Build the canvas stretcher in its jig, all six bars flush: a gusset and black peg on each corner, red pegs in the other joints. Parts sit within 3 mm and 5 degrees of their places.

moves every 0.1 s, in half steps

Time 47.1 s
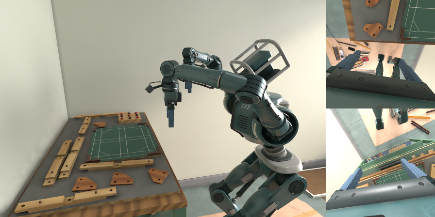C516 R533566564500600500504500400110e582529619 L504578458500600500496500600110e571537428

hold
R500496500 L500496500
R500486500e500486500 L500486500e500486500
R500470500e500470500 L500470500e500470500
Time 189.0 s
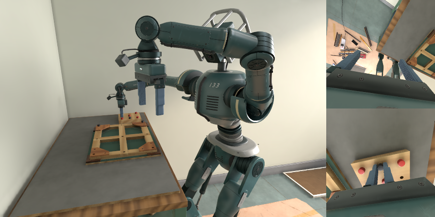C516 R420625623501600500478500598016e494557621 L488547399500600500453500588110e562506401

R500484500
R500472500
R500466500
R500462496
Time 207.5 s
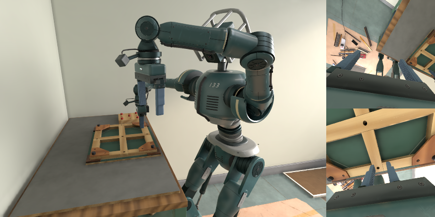C516 R463615544500600500478500598032e484560614 L488547399500600500453500588110e562506401

R461496599
R461498599
R461500599
R461502599
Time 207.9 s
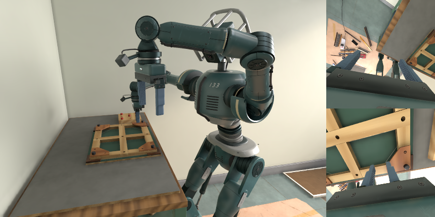C516 R455614566501600500478500598032e500553624 L488547399500600500453500588110e562506401

R463502600e546484521
R461502599e540492518
R461504599
R461506599
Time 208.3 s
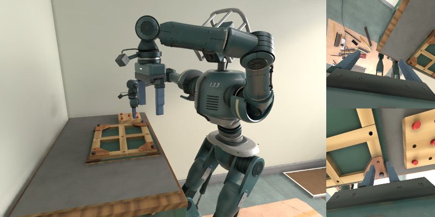C516 R447615588501600500478500598032e509550628 L488546399500600500453500588110e562505401

R463506600
R461506599
R461508599
R461508599
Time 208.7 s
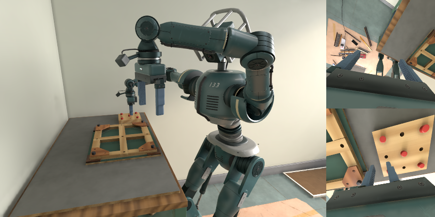C516 R439616610501600500478500598032e511549629 L488547399500600500453500588110e562506401

R466508590
R472506573
R479504550
R487502530
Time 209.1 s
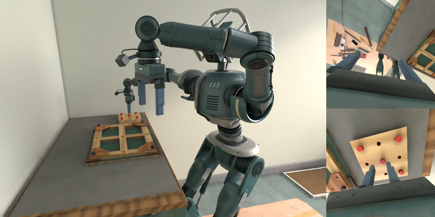C516 R434617625501600500478500598032e508550628 L488547399500600500453500588110e562506401

R494502513
hold
R500500500
hold
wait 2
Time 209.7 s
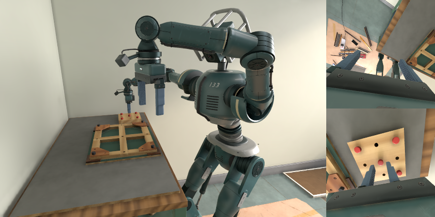C516 R433618626501600501478499598032e507550628 L488547399500600500453500588110e562506401

R500512500
R500522500
R500524500
R502522501
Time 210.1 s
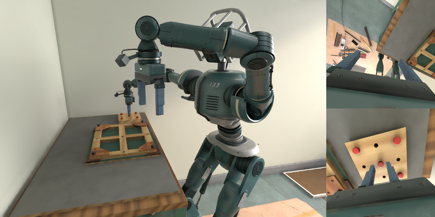C516 R433621626501600501478499598032e506551628 L488547399500600500453500588110e562506401

R502522501
R500520500
R500512500
hold
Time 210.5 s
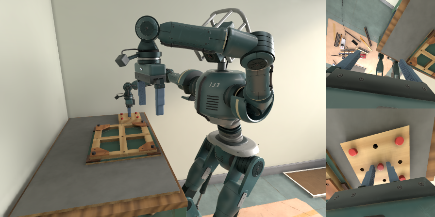C516 R433625626501600501478499598032e506551627 L488547399500600500453500588110e562506401

hold
hold
R500500500500500500468
hold
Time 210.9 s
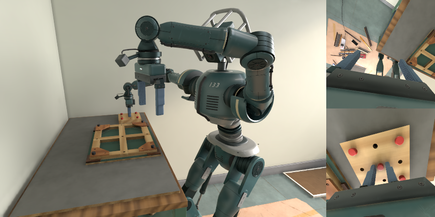C516 R433625626501600501478499598023e506551627 L488547399500600500453500588110e562506401

hold
hold
hold
hold
R500494500
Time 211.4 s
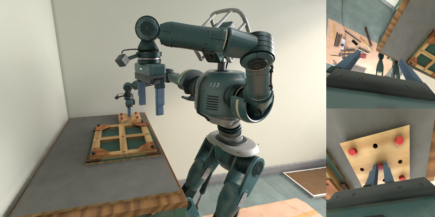C516 R434625626501600501478499598016e506551627 L488547399500600500453500588110e562506401

R500486500
R500478500e503508504
R500474500e504506502
R498470495
